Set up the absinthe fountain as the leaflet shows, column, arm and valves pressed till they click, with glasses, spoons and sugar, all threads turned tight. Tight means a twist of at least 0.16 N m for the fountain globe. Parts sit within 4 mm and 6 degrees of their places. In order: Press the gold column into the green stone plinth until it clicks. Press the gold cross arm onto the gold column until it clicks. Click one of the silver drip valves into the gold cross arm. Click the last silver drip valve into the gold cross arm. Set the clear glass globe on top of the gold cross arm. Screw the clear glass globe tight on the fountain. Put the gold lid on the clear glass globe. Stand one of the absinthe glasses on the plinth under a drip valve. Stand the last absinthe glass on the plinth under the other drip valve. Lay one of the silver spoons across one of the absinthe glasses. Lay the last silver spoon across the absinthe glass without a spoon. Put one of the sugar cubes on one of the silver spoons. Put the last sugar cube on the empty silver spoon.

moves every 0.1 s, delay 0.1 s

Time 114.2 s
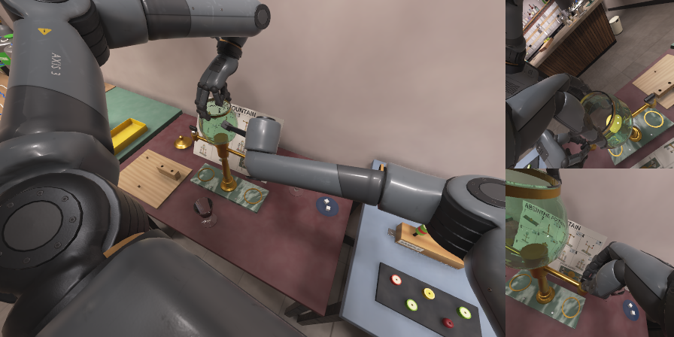C551 R501621364472595514546501589006t517534624i524556625m506557625r486543556e573562278 L474588379500600500557500582088t516509623i528404624m506405625r487459557e434525333

Lt501504499r500501507
Lt500502500r500501507
Lt500498501r500500505
Lr500500503
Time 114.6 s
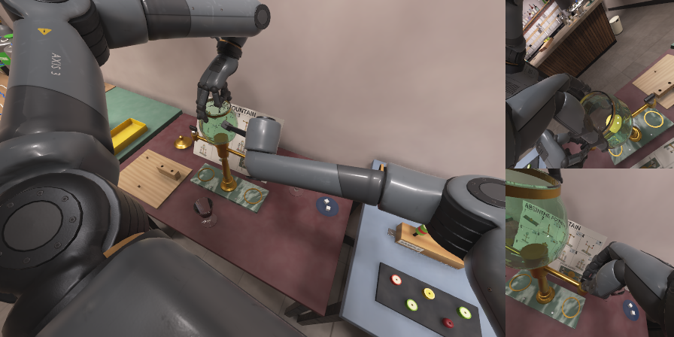C551 R501621364472595514546501589006t517534624i524556625m506557625r486543556e573562278 L474588379500600500557500582096t517513622i529396624m506396625r487460564e434525333

L501500500500491499500r500500502e502497500
L501501500500480499500
L501500500500467500500
L500501500500457500500
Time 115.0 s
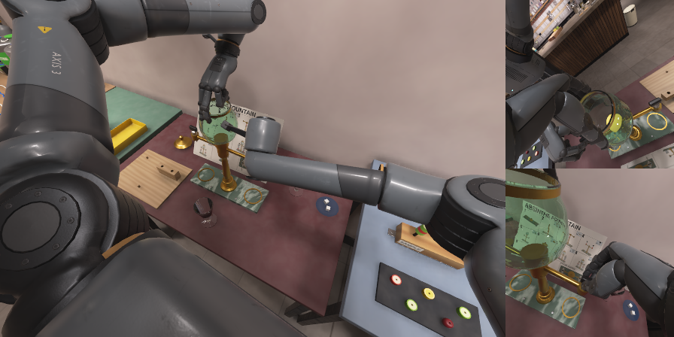C551 R501621364472595514546501589006t517534624i524556625m506557625r486543556e573562278 L474589379500600500540500592096t517511623i529396624m506396625r487460566e434525333

L500500501500451499500e486499494
L500499501500448499500
L500499501500446499500
L500500501500446499500
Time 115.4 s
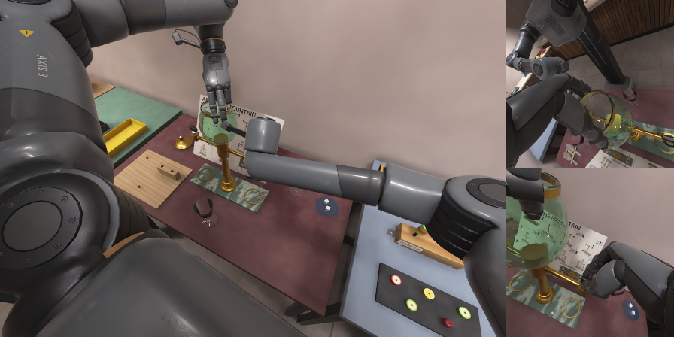C551 R501621364472595514546501589006t517534624i524556625m506557625r486543556e573562278 L474589379500600501468499595096t517511623i529396624m506396625r487460566e429525330

L499500501500446499500e464497474
L499500500500446499500
L500499500500446499500
L499499500500446499500
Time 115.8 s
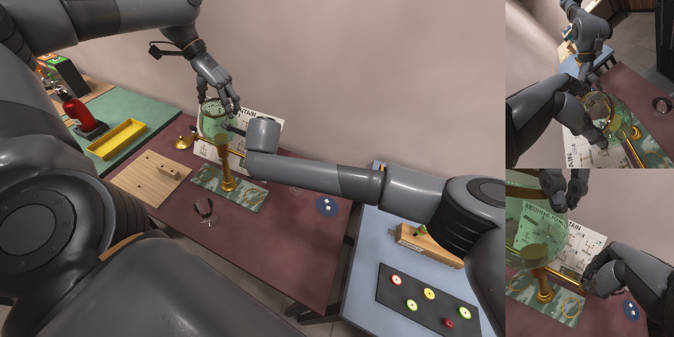C551 R501621364472595513546501589006t517534624i524556625m506557625r486543556e573562278 L474589380499600500409499542096t517511623i529396624m506396625r487460566e414524320

L499499500500447499500
L499500500501450499500
L499500499501453500500
L500499499501456500500
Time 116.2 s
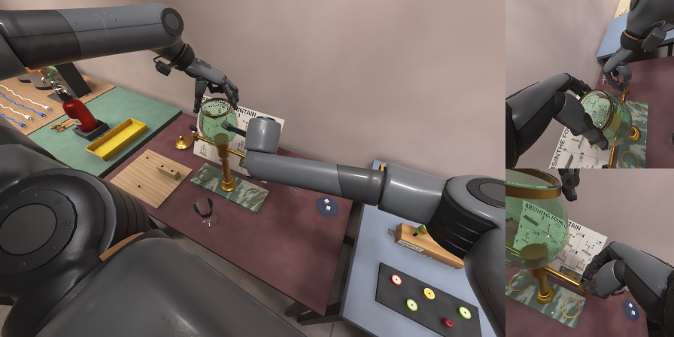C551 R501621364472595514546501589006t517534624i524556625m506557625r486543556e573562278 L473589381499600499406499467096t517511623i529396624m506396625r487460566e400527305

L501499499501458500500
L501499499501459499500e493504488
L500500499501459499500
L501499498501456500500
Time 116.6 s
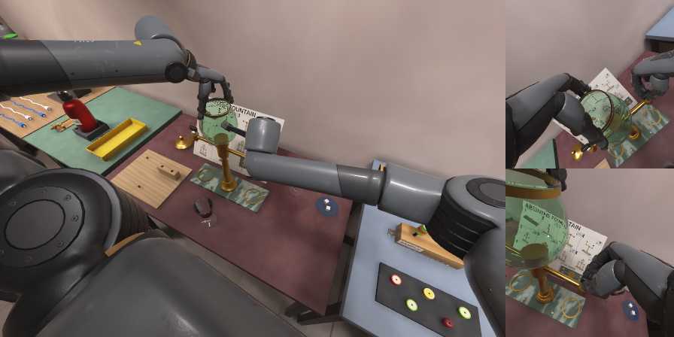C551 R501621364472595514546501589006t517534624i524556625m506557625r486543556e573562278 L472589380500600500443500418096t517511623i529396624m506396625r487460566e395529297

L500500498500451500500
L500500499500447500500
L500500499500446500500
L500500499500446500500
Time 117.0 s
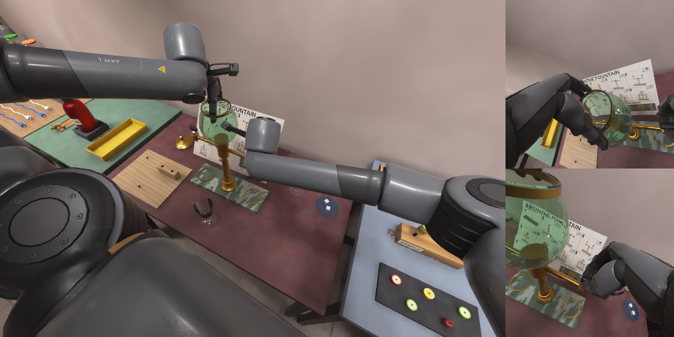C551 R501621364472595514546501589006t517534624i524556625m506557625r486543556e573562278 L472589380501600500513500401096t517511623i529396624m506396625r487460566e398528302

L500500499500445501500
L501500498499446501500e537493538
L502499498499449501500
L501498498499455501500t500494501i500505501m500505500
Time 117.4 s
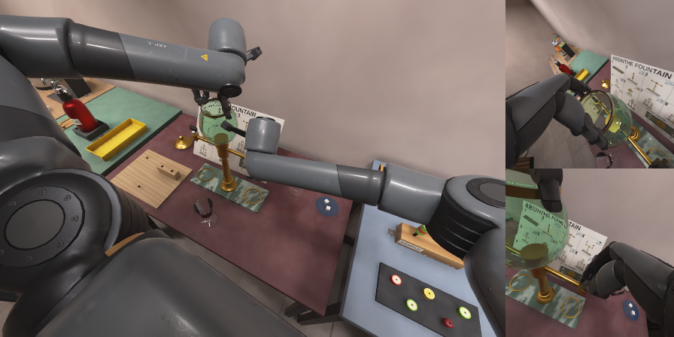C551 R501621364472595514546501589006t517534624i524556625m506557625r486543556e573562278 L472589379501600500580499439096t517511623i529396624m506396625r487460566e411526318

L501499498499464501500i500505501
L501500498499475501500i500504500m500505500
L501500499500488500500t501500501i500496499m500505500
Lm500505500
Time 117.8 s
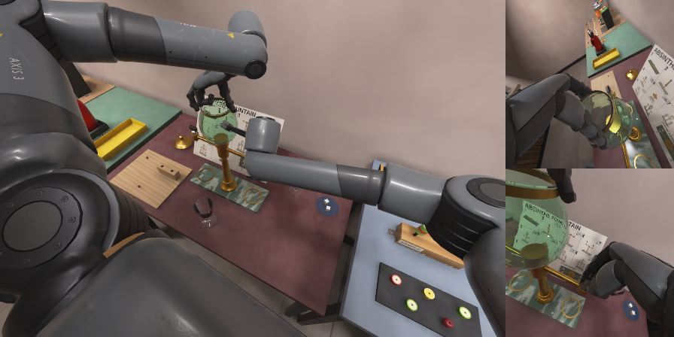C551 R501621364472595514546501589006t517534624i524556625m506557625r486543556e573562278 L473588379500600500598500482091t516509622i528402626m506401625r487460566e422525326

Lm500505500
Lm500505500
L500500500499505500500m500505500
L499500500500515500500t500495501i500502500m500501500
